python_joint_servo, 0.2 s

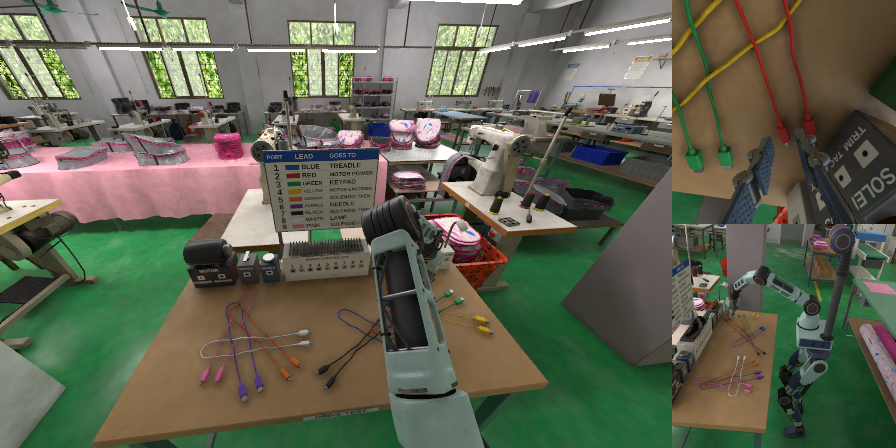R joints -1 61 -40 81 44 34 0, 628 -305 46, 22 -26 -94, 77 64 0, 29. Torso joints 367. Base. Head -6 32. Camera 9 126 725, 84 -9 -53, -10 -99 0
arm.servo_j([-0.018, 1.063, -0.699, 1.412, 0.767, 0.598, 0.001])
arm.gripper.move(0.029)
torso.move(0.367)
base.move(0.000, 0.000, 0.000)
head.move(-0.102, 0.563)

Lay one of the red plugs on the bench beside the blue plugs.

arm.servo_j([-0.005, 1.088, -0.678, 1.406, 0.778, 0.572, -0.004])
arm.gripper.move(0.027)
head.move(-0.101, 0.561)
